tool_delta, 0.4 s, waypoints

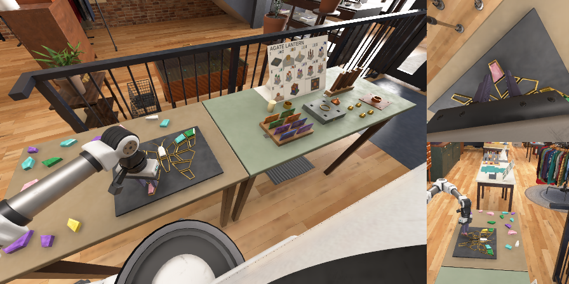R -225 525 256, 1 100 0, -100 1 6, 31. Base. Camera 575, 0 76 65, 100 0 0

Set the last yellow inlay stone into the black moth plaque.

R560589488500500445512
